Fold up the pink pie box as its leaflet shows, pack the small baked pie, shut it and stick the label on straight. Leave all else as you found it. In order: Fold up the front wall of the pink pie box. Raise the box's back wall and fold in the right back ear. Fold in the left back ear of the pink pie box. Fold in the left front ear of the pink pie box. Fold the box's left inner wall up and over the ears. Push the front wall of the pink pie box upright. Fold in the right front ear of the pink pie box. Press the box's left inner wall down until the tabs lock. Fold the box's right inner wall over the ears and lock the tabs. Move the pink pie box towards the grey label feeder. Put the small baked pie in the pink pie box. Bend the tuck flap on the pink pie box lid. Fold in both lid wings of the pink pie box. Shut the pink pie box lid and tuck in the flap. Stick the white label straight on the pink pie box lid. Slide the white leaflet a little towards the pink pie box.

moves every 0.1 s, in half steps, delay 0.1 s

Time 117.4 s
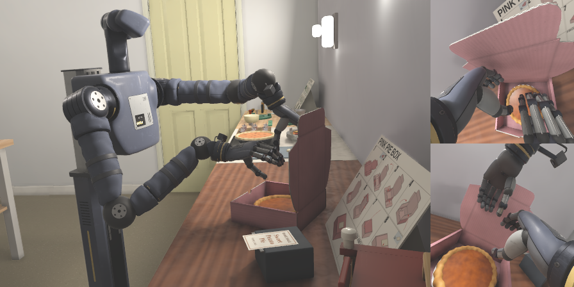C513 R538588540570569485561430463057t515513624i521585626m504586625r488586622l473590609e425609520 L552573544485599494402486514061t515489625i521413626m504414626r487417621l473411609e521538629

R530472514481504482500t500508500i500488500m500488500r500488500l500488500e527498512 L487396505489524479500t500497500i500506500m500505500r500504500l500504500e507458534
R532472513481504482500t500501500i500495500m500493500r500493500l500489500e530484497 L490394505489524479500t500497500i500505500m500504500l500504500e504458531
R530470512479504481500t500501500i500494500m500495500r500495500l500495500e532478489 L492396503488524478500t500497500i500504500l500504500e503460530
R529472510481504482500t500502500m500499500r500497500l500497500e531484496 L498406496488524478500i500502500e501468525
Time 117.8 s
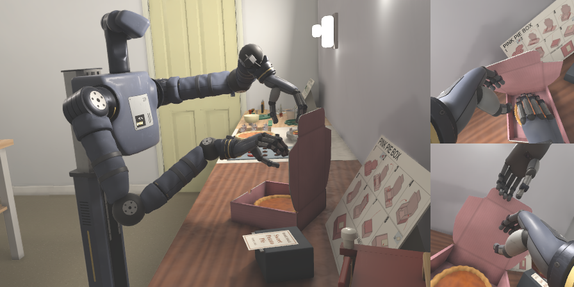C513 R545581542578556473549417472037t515521624i521574626m504573625r488574622l473575609e431608522 L550550545500599487405504532048t515485624i521421625m504423625r487422621l472419609e523528636

R531472507482504481500t501512498i500492499m500497499e527490506 L526432475485524481500t500490499i500506499m500503499
R531474505482504481500t500503499i500497499e524492509 L556460457482522481500t500497500i500502500m500501500
R532476495484504479500t499498500i500501500m500499500e521490503 L574482443481520482500t500501500i500499500m500499500
R532478489486502476500e520488496 L581494439481518485500i500498500
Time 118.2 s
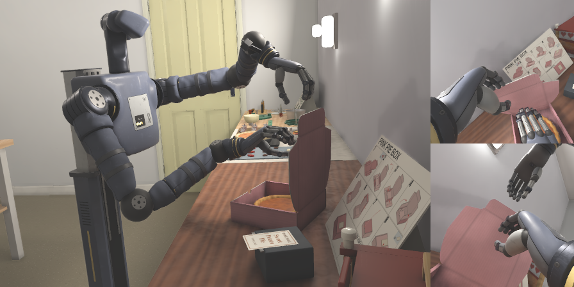C513 R552574543584539463536408483026t516527623i521567625m504570625r488571622l473574609e437605523 L558537538512596474414523546039t515480624i521425625m504425625r487423621l472421609e523524638

R532478483488500475500 L584504436484514488500
R528482482491498478500 L577520443490508493500
R521490484495500487500 L548550466496504496500
R512496490498500496500 L518566487
